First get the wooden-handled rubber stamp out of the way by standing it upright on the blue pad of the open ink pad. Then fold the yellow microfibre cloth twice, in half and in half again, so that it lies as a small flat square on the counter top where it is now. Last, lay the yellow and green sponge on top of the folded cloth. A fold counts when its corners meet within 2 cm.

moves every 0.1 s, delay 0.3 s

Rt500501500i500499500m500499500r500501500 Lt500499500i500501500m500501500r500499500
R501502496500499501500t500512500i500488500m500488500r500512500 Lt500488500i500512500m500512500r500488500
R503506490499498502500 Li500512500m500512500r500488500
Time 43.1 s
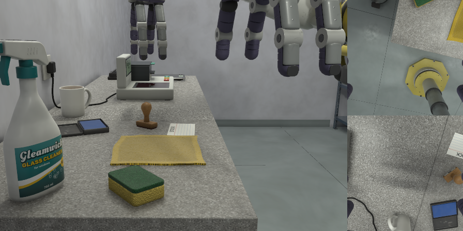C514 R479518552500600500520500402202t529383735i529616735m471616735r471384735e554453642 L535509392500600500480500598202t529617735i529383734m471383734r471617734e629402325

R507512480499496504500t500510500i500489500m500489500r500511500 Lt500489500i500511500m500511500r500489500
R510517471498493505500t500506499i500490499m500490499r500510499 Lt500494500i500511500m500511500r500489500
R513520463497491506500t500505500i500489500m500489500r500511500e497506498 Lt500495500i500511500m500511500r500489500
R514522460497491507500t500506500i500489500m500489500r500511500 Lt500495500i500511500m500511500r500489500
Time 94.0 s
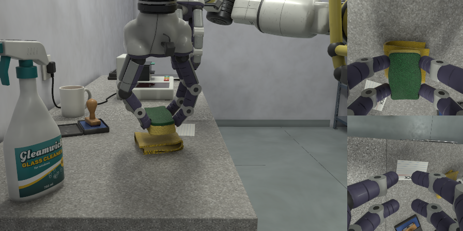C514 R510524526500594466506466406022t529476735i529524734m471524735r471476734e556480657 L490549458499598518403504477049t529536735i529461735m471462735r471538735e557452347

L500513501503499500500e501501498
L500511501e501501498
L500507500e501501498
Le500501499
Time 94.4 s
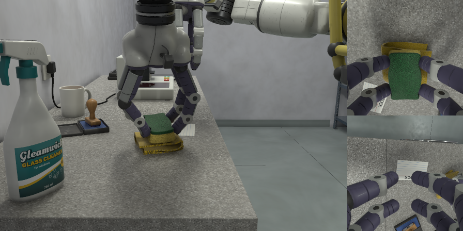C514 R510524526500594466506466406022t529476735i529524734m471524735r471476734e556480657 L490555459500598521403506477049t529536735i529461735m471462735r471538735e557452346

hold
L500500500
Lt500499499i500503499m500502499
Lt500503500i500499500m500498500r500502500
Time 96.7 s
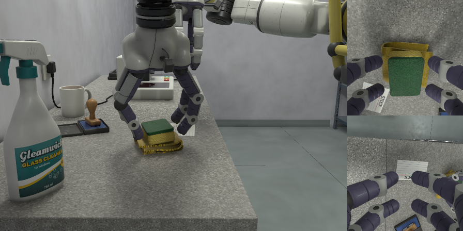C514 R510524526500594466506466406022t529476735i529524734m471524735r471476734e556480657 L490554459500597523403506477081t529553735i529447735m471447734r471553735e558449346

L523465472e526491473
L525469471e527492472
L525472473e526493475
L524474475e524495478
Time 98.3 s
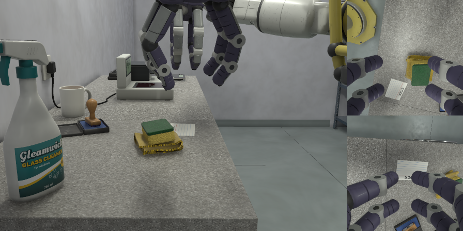C514 R510524526500594466506466406022t529476735i529524734m471524735r471476734e556480657 L507522437500597523403506477081t529553735i529447735m471447734r471553735e581438326

hold
hold
hold
hold
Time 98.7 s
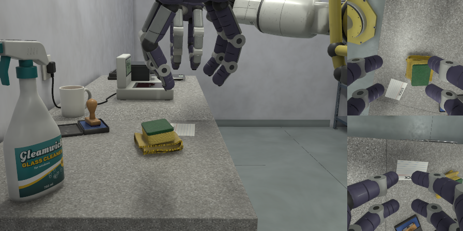C514 R510524526500594466506466406022t529476735i529524734m471524735r471476734e556480657 L507522437500597523403506477081t529553735i529447735m471447734r471553735e581438326

hold
hold
hold
hold
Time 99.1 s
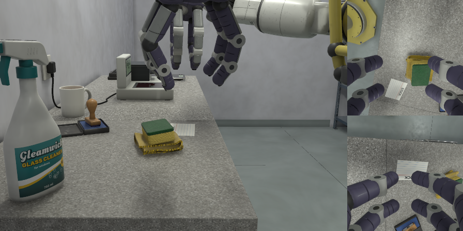C514 R510524526500594466506466406022t529476735i529524734m471524735r471476734e556480657 L507522437500597523403506477081t529553735i529447735m471447734r471553735e581438326

done
